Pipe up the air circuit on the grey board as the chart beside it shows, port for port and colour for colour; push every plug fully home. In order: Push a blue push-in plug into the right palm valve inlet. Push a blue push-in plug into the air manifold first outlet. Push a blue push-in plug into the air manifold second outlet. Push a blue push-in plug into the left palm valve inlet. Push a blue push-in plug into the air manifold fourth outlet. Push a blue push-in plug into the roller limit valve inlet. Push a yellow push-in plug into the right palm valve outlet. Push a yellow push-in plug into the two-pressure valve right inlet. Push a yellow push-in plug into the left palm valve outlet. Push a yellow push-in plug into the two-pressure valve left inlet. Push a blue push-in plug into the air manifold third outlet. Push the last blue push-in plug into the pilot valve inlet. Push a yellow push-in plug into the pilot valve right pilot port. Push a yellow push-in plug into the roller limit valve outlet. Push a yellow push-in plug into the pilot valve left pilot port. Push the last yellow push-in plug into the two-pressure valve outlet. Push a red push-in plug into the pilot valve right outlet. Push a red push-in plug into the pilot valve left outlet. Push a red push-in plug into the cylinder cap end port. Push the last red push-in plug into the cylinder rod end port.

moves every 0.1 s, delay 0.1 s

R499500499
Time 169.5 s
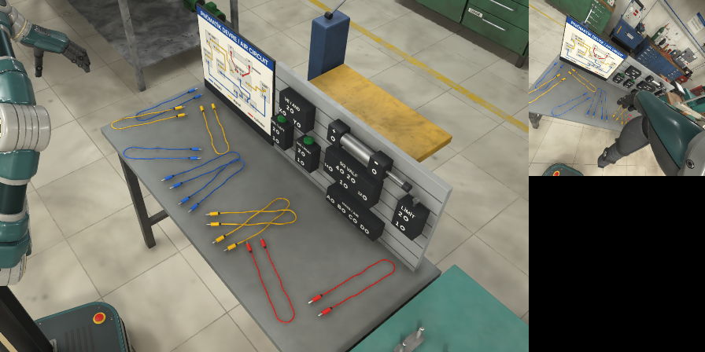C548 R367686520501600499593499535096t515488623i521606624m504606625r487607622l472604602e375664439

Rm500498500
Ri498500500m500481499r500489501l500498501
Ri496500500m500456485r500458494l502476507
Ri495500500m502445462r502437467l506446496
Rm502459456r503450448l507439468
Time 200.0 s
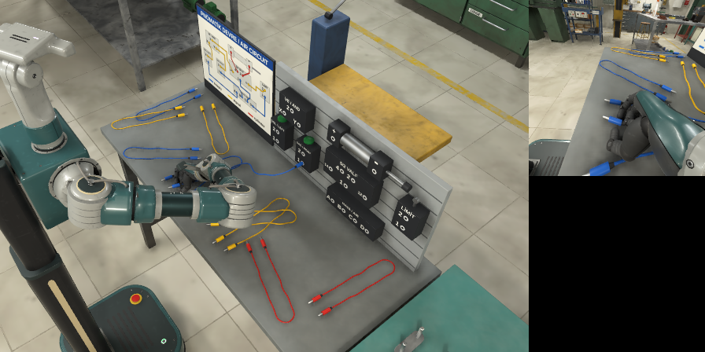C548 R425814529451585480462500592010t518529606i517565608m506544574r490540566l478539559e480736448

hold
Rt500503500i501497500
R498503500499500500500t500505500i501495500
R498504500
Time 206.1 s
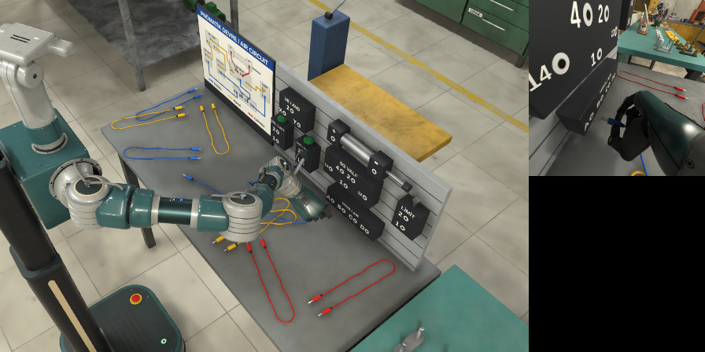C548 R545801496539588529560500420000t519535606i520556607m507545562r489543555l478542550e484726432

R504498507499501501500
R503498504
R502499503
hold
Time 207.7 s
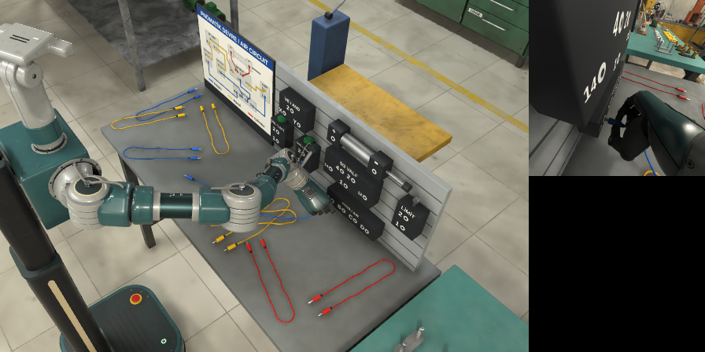C548 R548801500537589526558500418000t519536606i519556607m507545563r489543555l478542550e483727439

R504499506500504499500t503523485i505479484
R505498507500504500500
R507498508500503500500
R508498508t505522486
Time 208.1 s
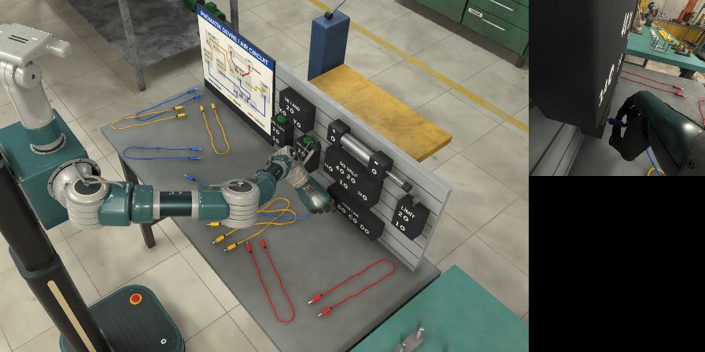C548 R549801501538589523553499415000t517536605i519557607m507545563r489543555l478542550e483728443

R508498508t504522485
R506498507
hold
hold
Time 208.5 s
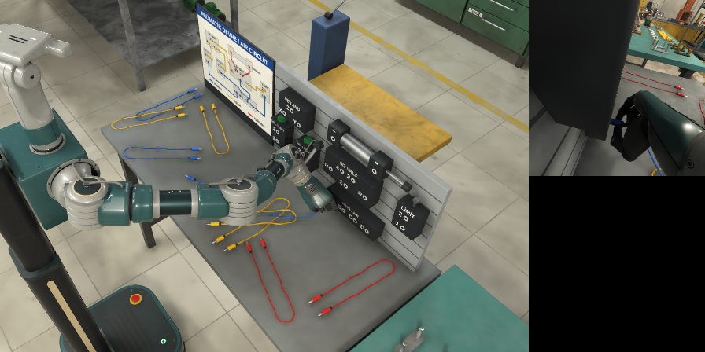C548 R551801502539589523552499415000t515537605i519557607m507545563r489543555l478542550e482729446

hold
hold
R501499502t505518489i504481487e501496503
R498499500t503508496i502491496e501495497
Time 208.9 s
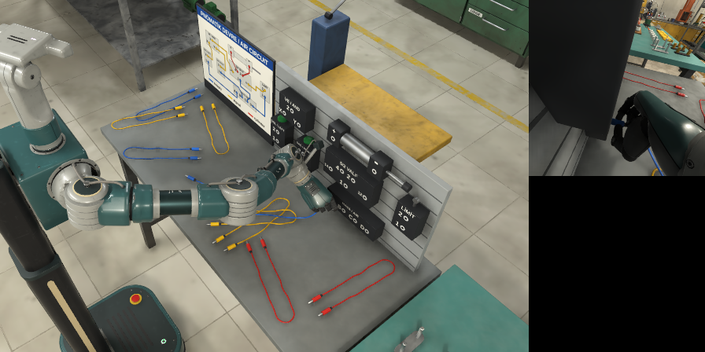C548 R551801502539589523552499415000t514537605i518557607m507545563r489543555l478542550e482729446

R498499500500500501500t500499500i500499500
R498499501i499501500
R497498501t499498500i499502500
R496497499t500497501i500502500
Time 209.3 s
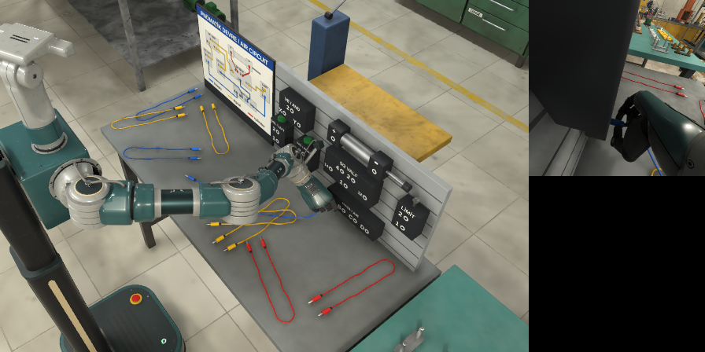C548 R551800502538589523553500415001t514536605i518559608m507545563r489543555l478542550e483727445

R494495497t500495501i500504500
R492491495t501495501i499506499m500499505r500499502l500499501
R488487491t502496500m500498507r500499505l500499504
R483484487t503498500i500502500m500498508r500498508l501497507
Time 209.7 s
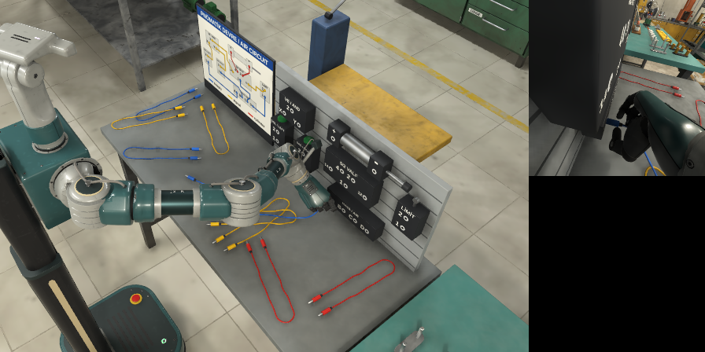C548 R548798501538589523553500415009t515530606i518565607m507544566r490543556l478542551e483726442

R476483485500498500500m500500506l501499504
R471483485500494500500t501500501r500500503e502487470
R466486488500488499500m500501502r500500502l500500502e500488466
R461490492500482499500l500500502e498490464
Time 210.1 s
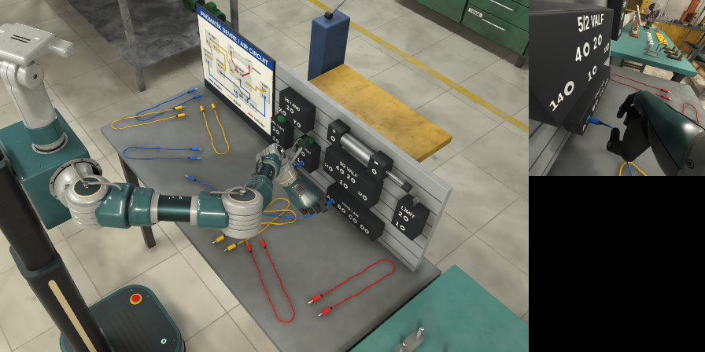C548 R536791494537589527560499420010t517529606i518565608m507544573r490541564l478540556e484720427

R457494499501476500500m500500501e496493463
R455497504501470500500r500499501l501500501e495493466
R454499507501467500500
R454499509501466500500r500499501
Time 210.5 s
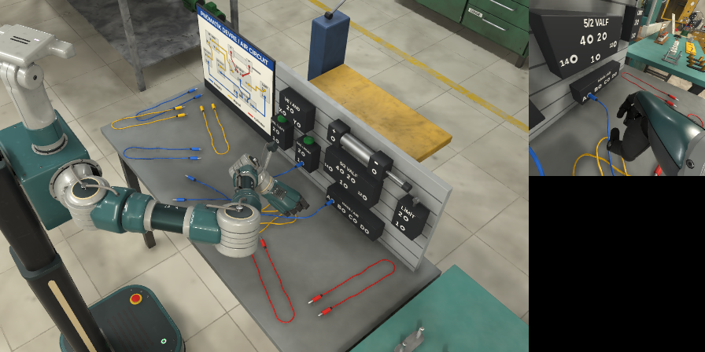C548 R520789495526589538583499445010t517529607i518565608m507544574r490541565l478540558e483717416

R455499510501465501500l500499501
R455500510501465501500e490499471
R455500509502465500500e490497474
R454500510502465500500
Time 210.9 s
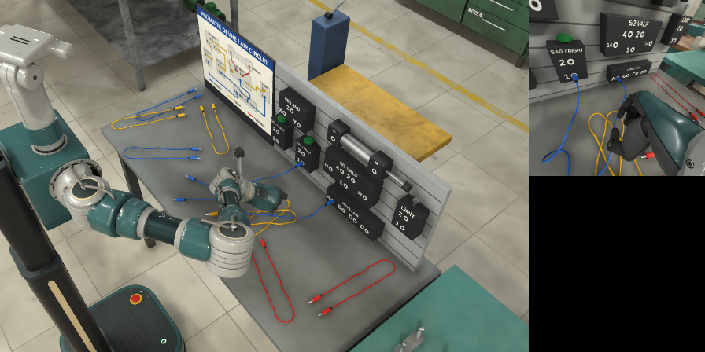C548 R500789499504588547600500492010t517529607i518565608m507544574r490540566l478539559e480717403

R454501510501465501500
R455500511501465501500
R455500511502465502500e498494493
R455501512501465502500e501494499
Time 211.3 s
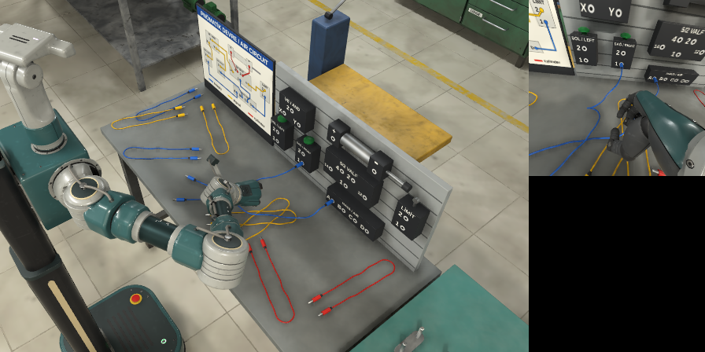C548 R480789503480587545591500541010t517529607i518565608m507544574r490540566l478539559e477716396

R455503512501465502500e504496507
R454506513501465502500
R453508513501465502500
R454510514501465501500
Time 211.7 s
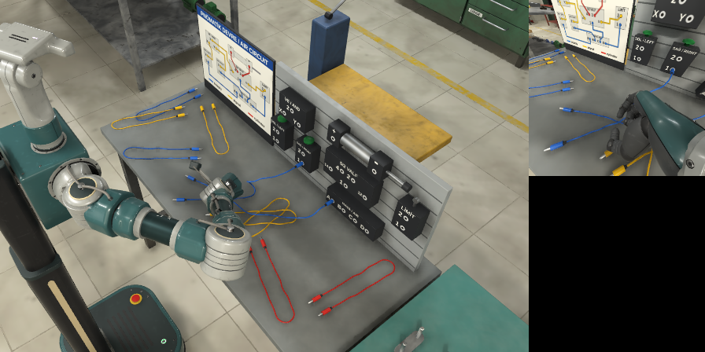C548 R460791507459586530559500581010t517529607i518565608m507544574r490540566l478539559e478713399

R456512514501467501500
R459514513501469501500
R464519510500474501500e504484565
R471522507499480501500e501502550
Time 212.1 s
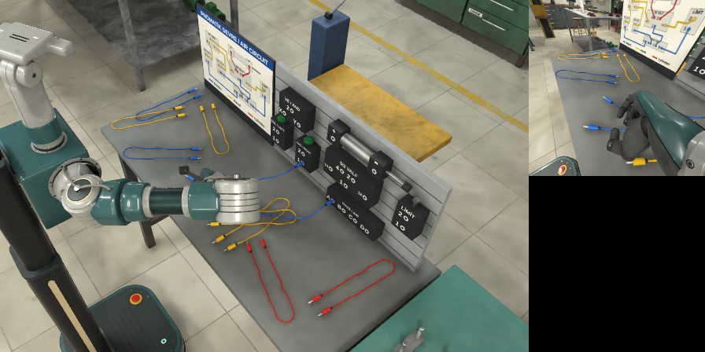C548 R442796512448585509516499599010t517529607i518565608m507544574r490540566l478539559e483702424

R480524503499487501500e501514531
R488522502500493500500e501519518
R494517501501497500500
R497511501
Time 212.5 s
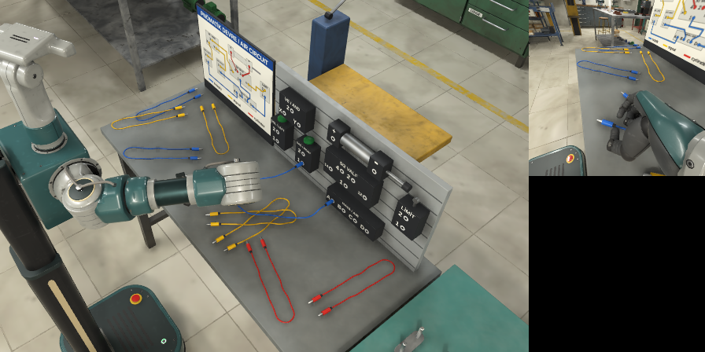C548 R435806513447585499499500600010t517529607i518565608m507544574r490540566l478539559e484705439

R498505501
hold
hold
R499500500
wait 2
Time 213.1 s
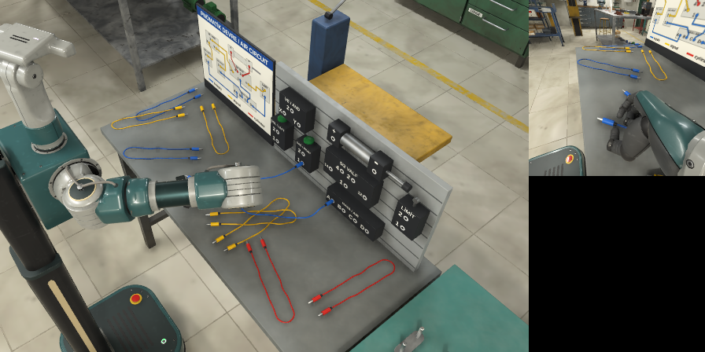C548 R434808513447585500499500600010t517529607i518565608m507544574r490540566l478539559e484709439

hold
R498500501
R496501501
R495502502
R494503502
R494503502
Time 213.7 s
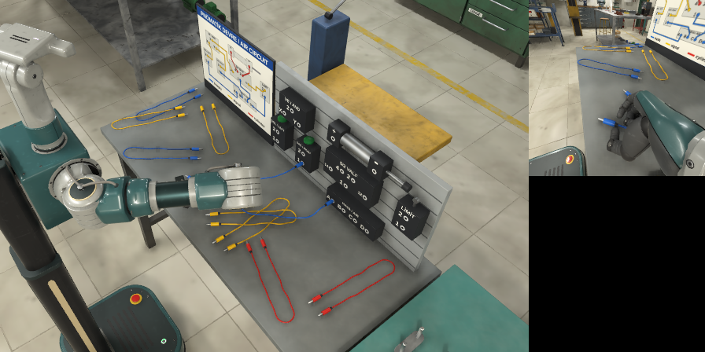C548 R433809513447585500499500600010t517529607i518565608m507544574r490540566l478539559e484710440

R494502502
R494502502
R494503502499500499500
R495503502
